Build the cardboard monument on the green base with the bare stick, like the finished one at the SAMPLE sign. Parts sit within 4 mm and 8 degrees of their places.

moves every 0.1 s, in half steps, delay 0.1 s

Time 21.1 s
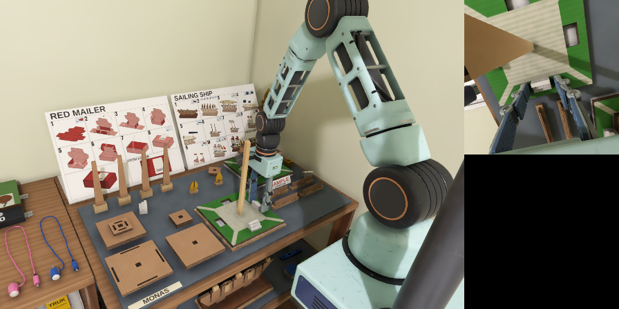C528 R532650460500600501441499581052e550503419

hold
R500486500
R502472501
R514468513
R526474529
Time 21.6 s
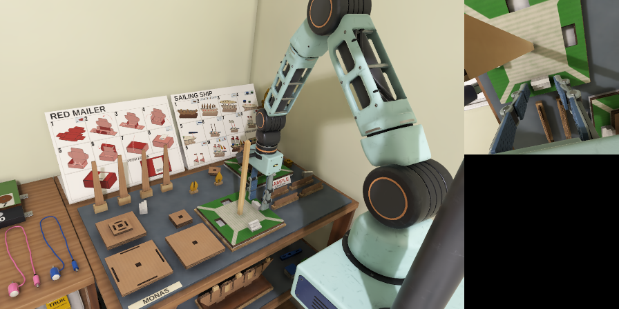C528 R532646461500600501441499580052e552500417

R547482554
R566490572500502498500
R577496586503508495500
R576498586504514493500
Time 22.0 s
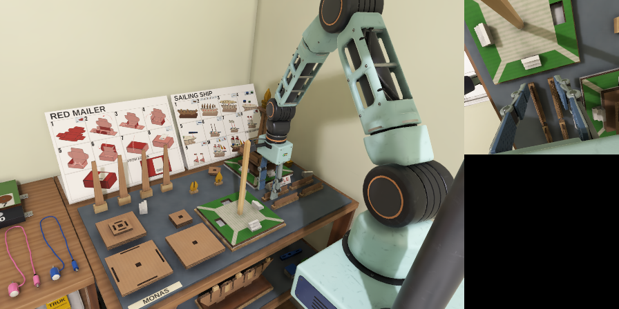C528 R544642473501600501442500581052e559502422

R576498586506518490500e503528528
R578498587509522487500
R576496588509524485500
R576494588508524483500
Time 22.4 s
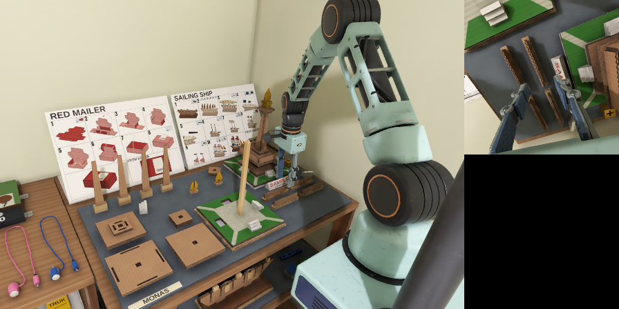C528 R561642492509600504454500589052e560509429

R576496588508524483500
R576498586507524486500
R567502578505520488500
R558506566504514491500
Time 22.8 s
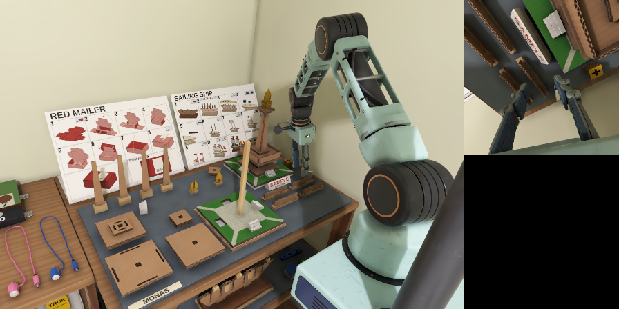C528 R578641511520598506471500596052e561520437

R539512546504510493500
R526516529503506495500
R510512514
hold
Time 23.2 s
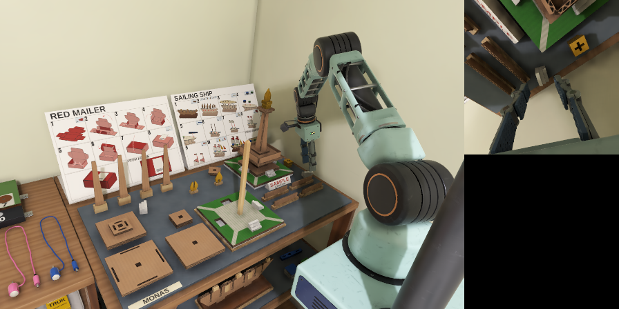C528 R586644520525597505477501597052e563528442

R500498500502500500500
hold
R500500500500500500488
R498506500
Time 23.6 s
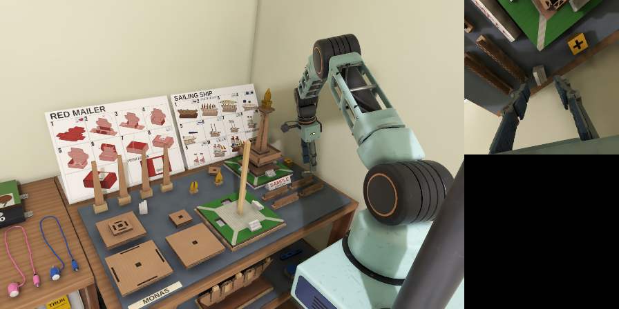C528 R586644520525597506477500597052e563528442

R500512500
R500518500
R500522500
R500522500
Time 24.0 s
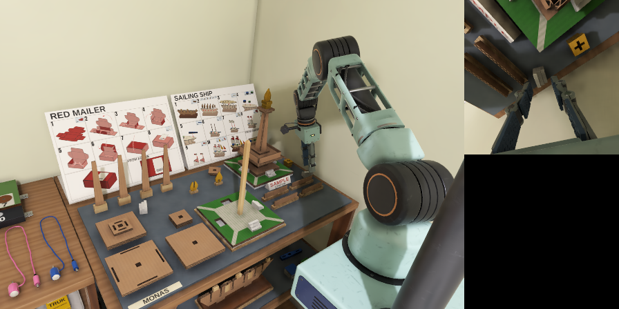C528 R586647520525597506477500597040e562530443

R500520500
R500514500
R500510500
hold
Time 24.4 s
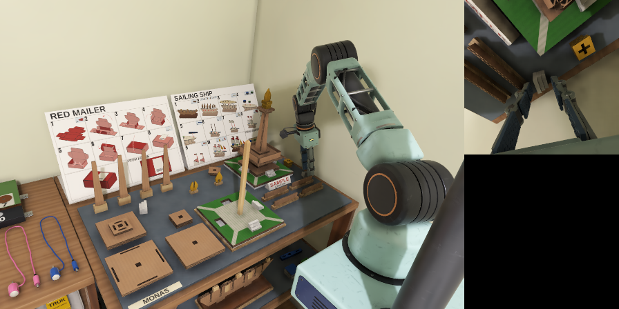C528 R586650520525597506477500597040e562532444

R500502500
hold
hold
R500500500500498500480
hold
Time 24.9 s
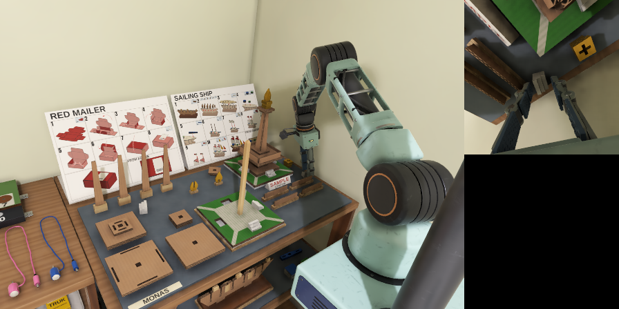C528 R586651520525597506477500597039e562532444

hold
hold
hold
hold
R500496500500502500496
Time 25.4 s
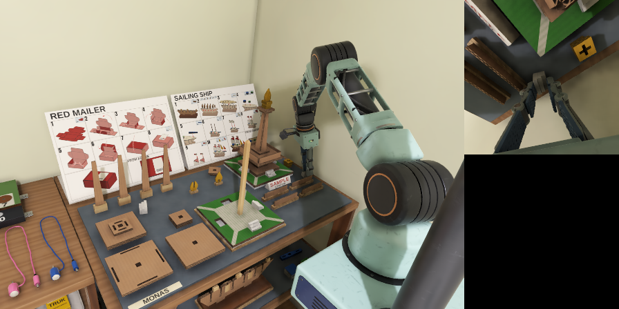C528 R586651520525597506476500597023e562532444

R500488500
R495470497500500500500e489482490
R487450491500496498500
R464442480500494498500
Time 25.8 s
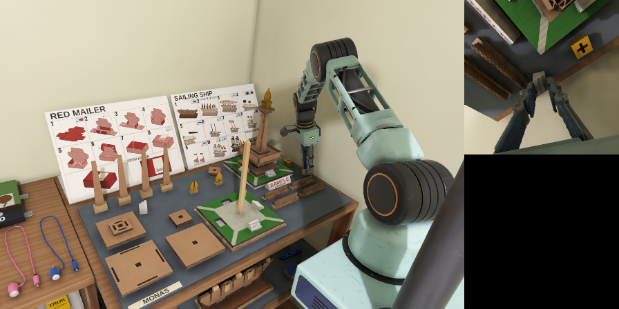C528 R585646519525597506477500597023e562530443

R436450460498492499500
R412466446497488497500
R397486437497486495500
R392502433497486495500
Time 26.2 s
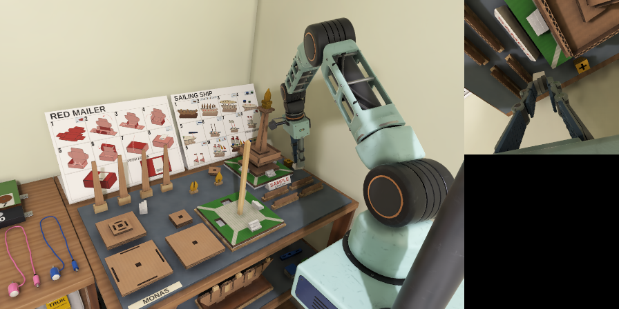C528 R567637509527596508468501595023e551517432

R392510431495484497500
R394510432497484497500
R393510430497484497500e440490451
R396508425497484497500e440492449
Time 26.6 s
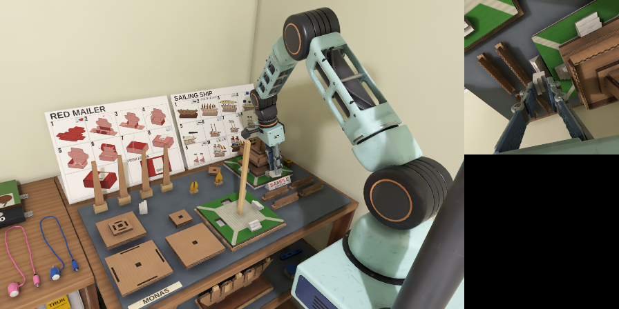C528 R543639494529595509457504590023e538514422

R396508423497484497500
R398506423497484497500
R399506420497484497500
R407506425497486497500
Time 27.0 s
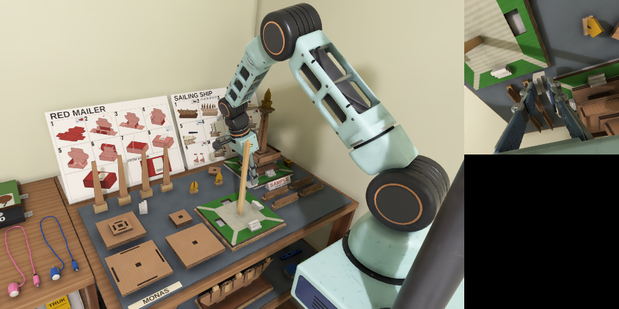C528 R521640477530595512446507584023e526513411

R416510431498490499500
R434516444500492498500
R458520465
R479516483498498500500
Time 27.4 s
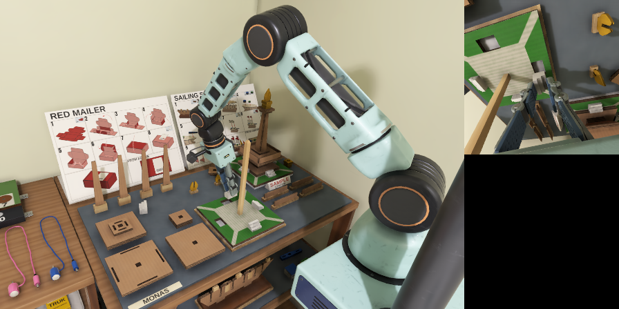C528 R506643465531594513441508581023e519515404

R492510494
R498502499
hold
hold
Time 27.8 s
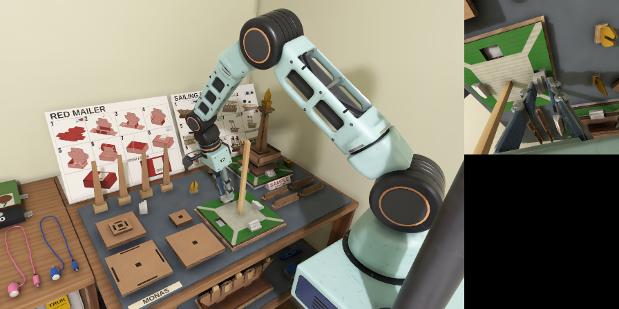C528 R505645464531594512441509580023e519515404

hold
R500502500
R500506500
R500508500502500500500
R498508500
hold
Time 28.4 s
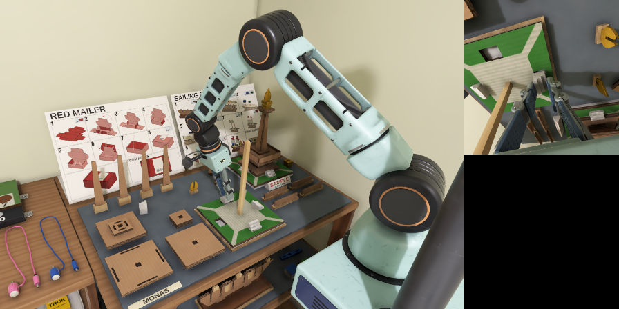C528 R505646464531594513441508580023e518516404

R496502501
R496502501501500504500
R500504498502500508500
R501506498503500512500
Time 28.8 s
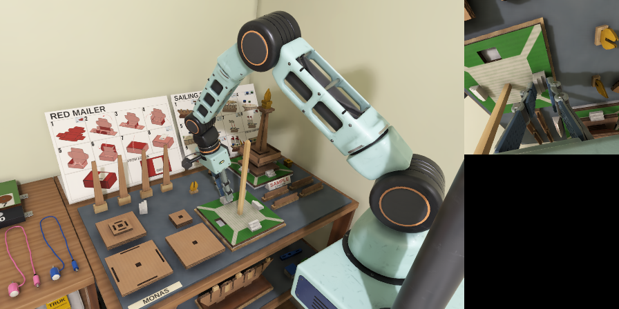C528 R505646464529595514441507580023e519515404

R504510499503500512500
R504510499502500510500
R502510500500500506500
R502508500499500504500
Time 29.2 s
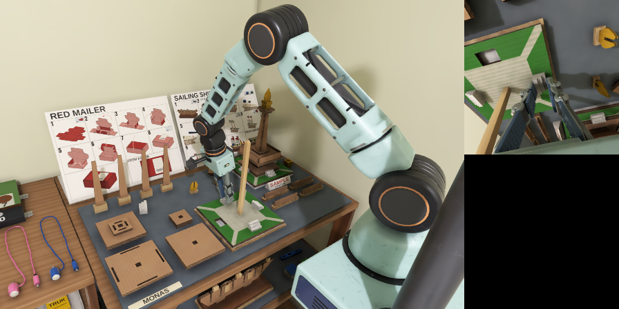C528 R505648464522596516440500580023e521513405

R502504500500500502500
hold
hold
R500502500500500500517
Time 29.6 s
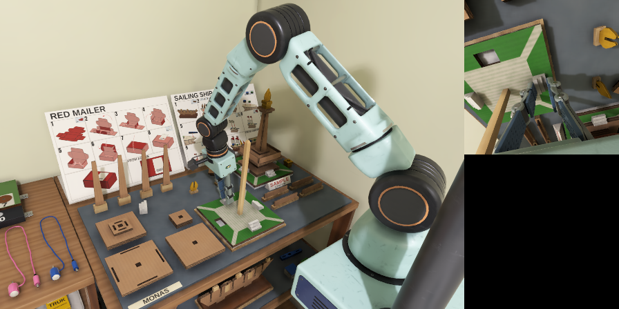C528 R505649464520597516440499580023e522513405

hold
hold
hold
hold
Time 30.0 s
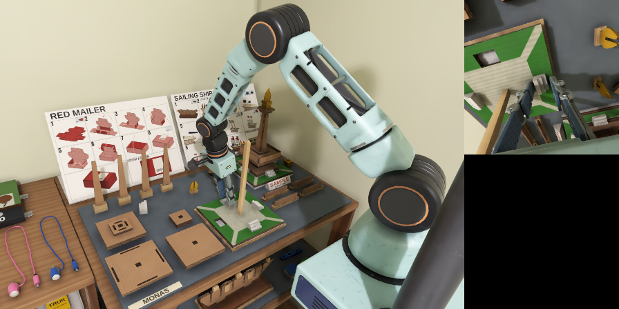C528 R505649464520597516440499580040e521513405

hold
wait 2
R500486500e499494490
R498470500500502500500
R484458496499516502500
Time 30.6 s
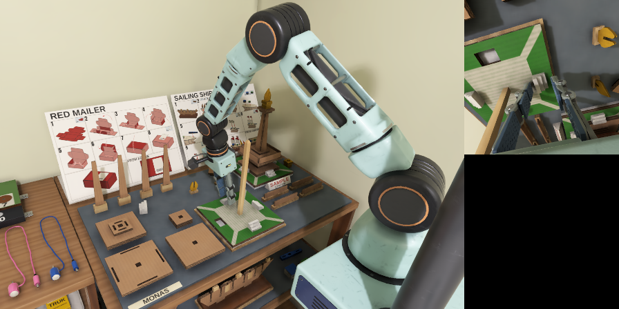C528 R505646464520597516441499581040e522511403

R467454494497530503500
R447460493497542505500
R429470489498554507500
R429486487498558507500
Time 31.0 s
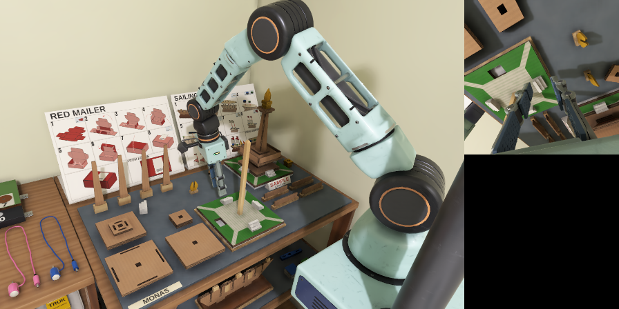C528 R495637462520598508468499595040e520512402

R429494489498558507500
R434500490498556509500
R435502488500556508500
R439504489502556508500
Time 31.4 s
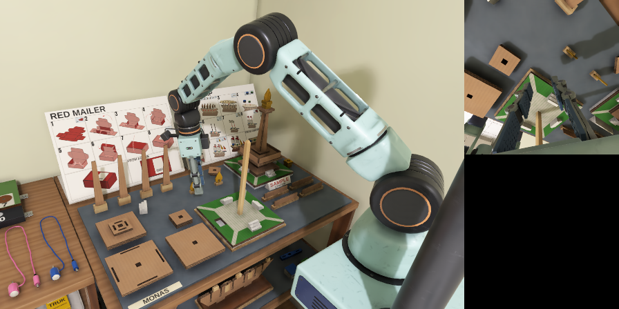C528 R480637460516599499511499599040e515519402

R439504489502556510500
R439506489502558510500
R439506487504558507500
R437508487504558507500
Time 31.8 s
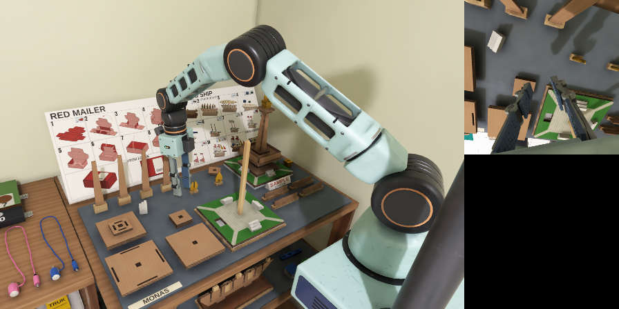C528 R466638457509600496552499585040e511525401

R437508487506556507500e474526480
R433510486506558507500e471532476
R430512483508556506500
R430514485508550506500
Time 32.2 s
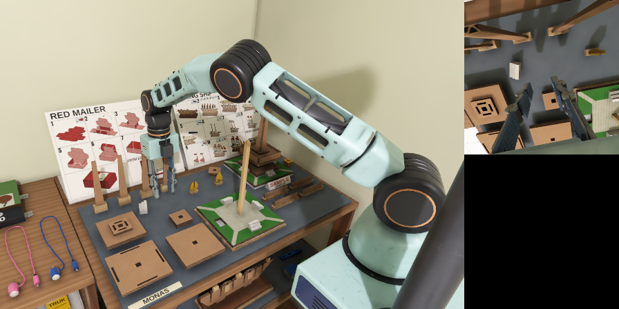C528 R452640454503600498583499556040e504532397

R437516487505542505500
R450520490503534503500
R466522494502524501500
R483512496502512501500
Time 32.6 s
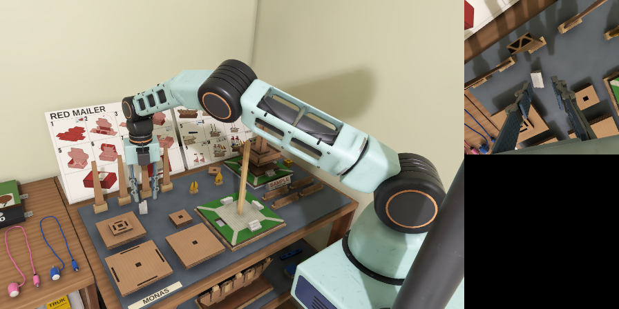C528 R441644451501600500595499533040e500541395

hold
hold
hold
R500512502
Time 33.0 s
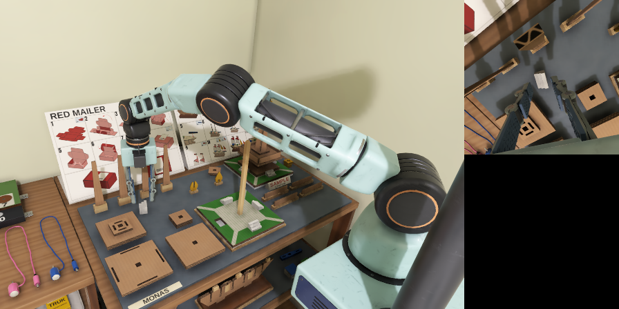C528 R440645451501600501595499531040e500541395

R500524502
R500530502
R500528500
R500520500
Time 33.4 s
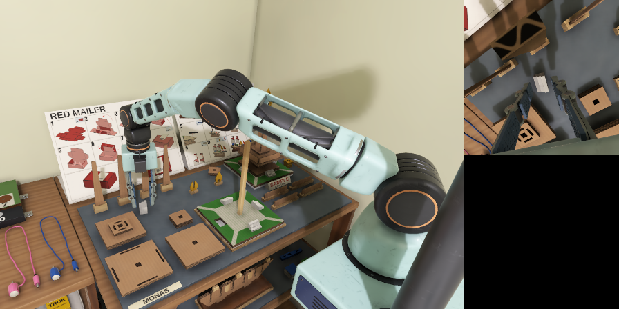C528 R440650451501600501595499531040e499544396

R500512500
hold
R500502500
hold
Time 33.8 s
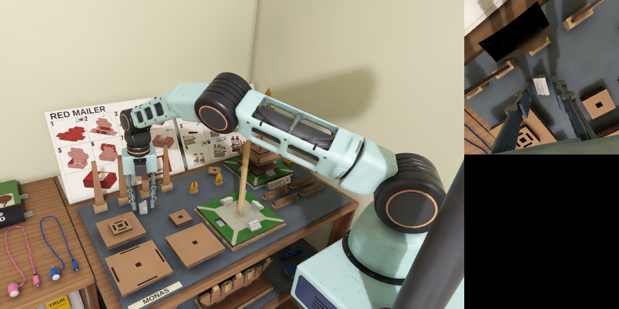C528 R440652451501600501595499531040e499545396

hold
R500500500500502500480
hold
hold
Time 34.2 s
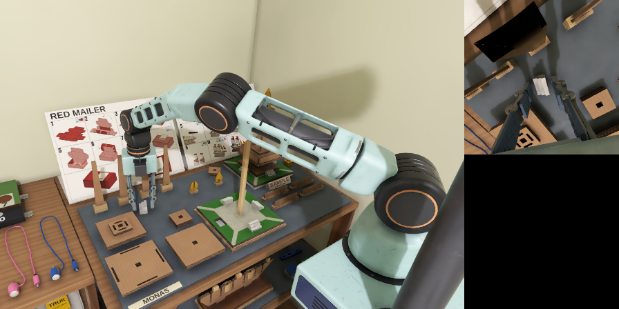C528 R440652451501600501595499530031e499545396

hold
R500500500
hold
R500498500500500500496
R500492500500498500500
R502484501
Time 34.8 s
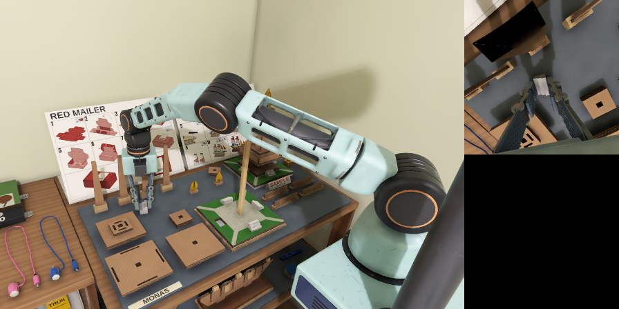C528 R440652451501600501595499531023e499545396

R517476502502496500500
R538472503501492498500
R567470504503486497500
R592476503505480497500
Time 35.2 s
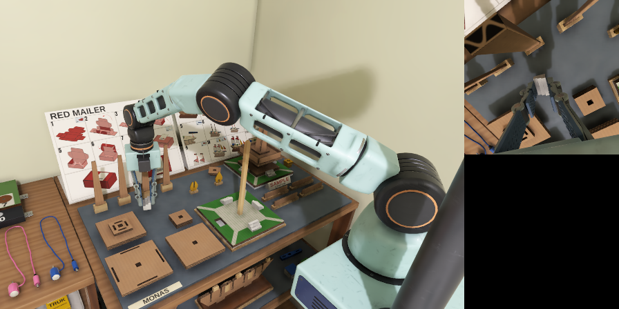C528 R446646452501600502594498535023e502534394

R607480500507476496500
R613486492509474494500e534420471
R615492481509474494500e537426468
R610494472507478494500e541432473
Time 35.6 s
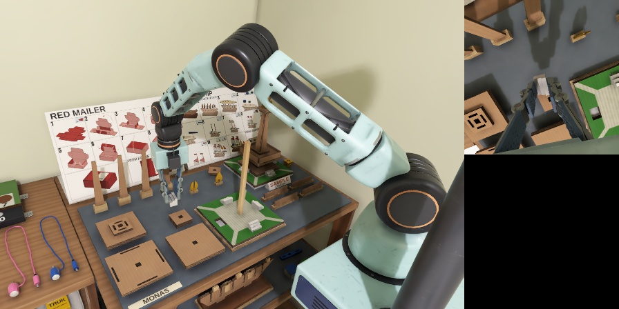C528 R469642451502600509586494551023e510516388

R610498462503486497500e542438477
R605502457501494498500e541446483
R591506458e535460491
R576510464e528472495
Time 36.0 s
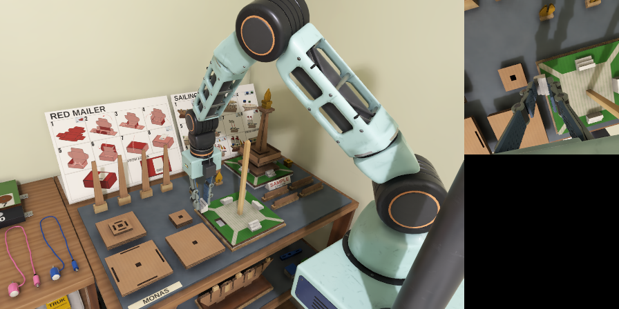C528 R492642443502599512580491559023e519504384

R554516476
R530518486
R513512495
R503506497
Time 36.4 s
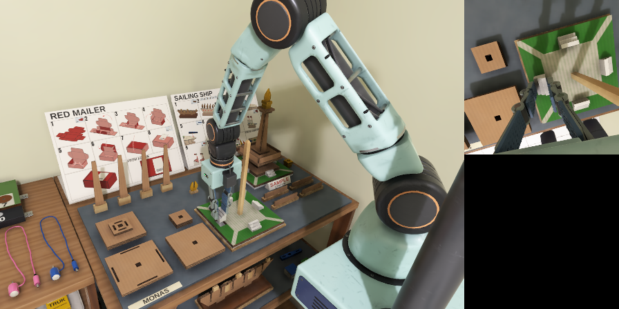C528 R502645438503599512580491559023e522502385

hold
R500500500
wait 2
R500502500
R500506500500498500500
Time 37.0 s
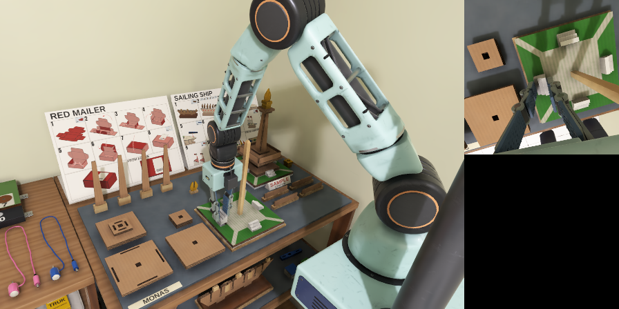C528 R502645438503599512580491559023e521502385

R500508500
R500506500
R500504498
R499502496
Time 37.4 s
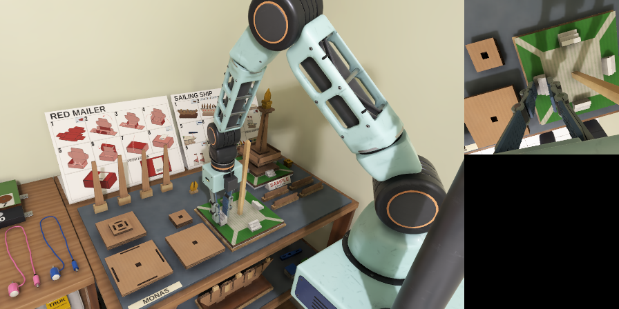C528 R502647438503599512580491559023e521503386

R501502496496500501500
R502504500490502502500
R501506504488500503500
R501508504488500501500
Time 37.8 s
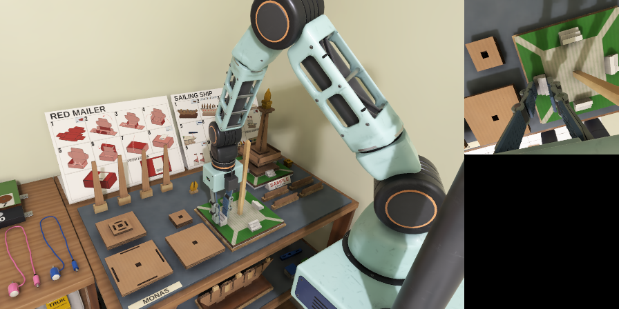C528 R502648438502600506580495559023e522503390

R501508504490500502500
R501510504
R500508502497500503500
R500504500
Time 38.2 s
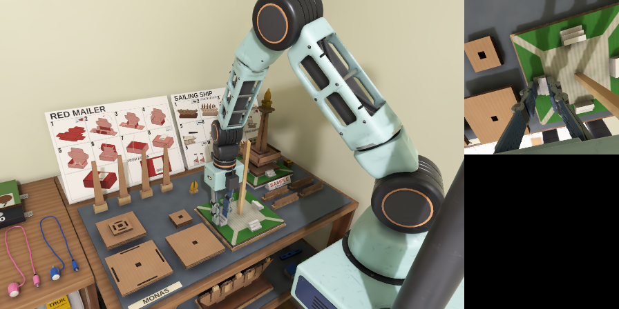C528 R502650438500600501580499559023e523505395

hold
hold
R500502500500500498517
hold
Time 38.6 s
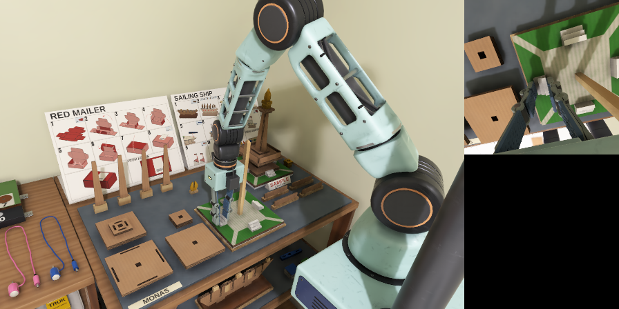C528 R502650438501600500580499559025e523505395

R498500500500500500500
hold
R500496500
R502486500
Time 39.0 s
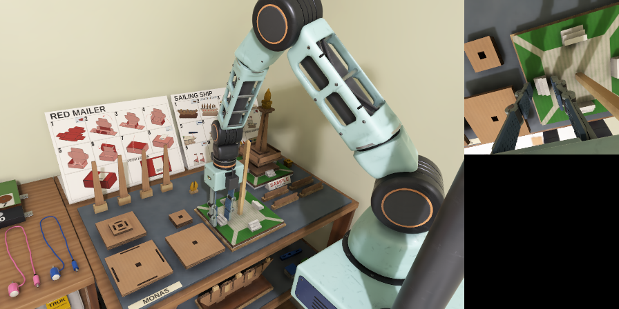C528 R502649438501600500580499559040e523505395

R502474500
R500464500
R500466500
R500480500
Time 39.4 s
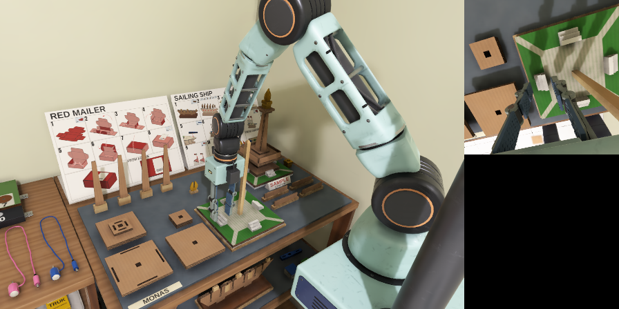C528 R502643439500600501580499559040e526501392

hold
R500500502
hold
hold
R495498487503500503526
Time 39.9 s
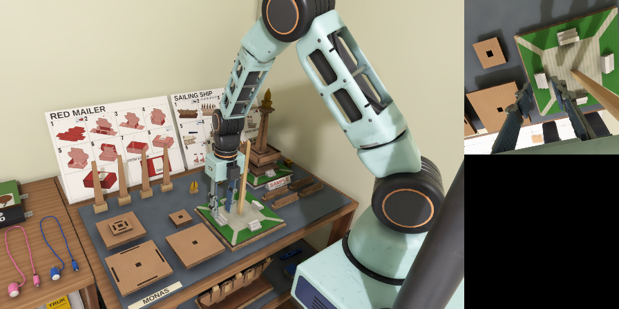C528 R502642439501600500580499559040e527500392

R491494471507500504500
R486490454510500506500
R482490447510500508500
R489494464508500506500
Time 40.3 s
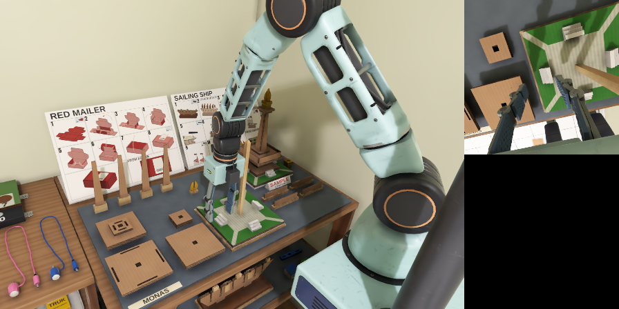C528 R500640432497600506580499559066e529496385

R497498486
hold
hold
R495494489502500501540
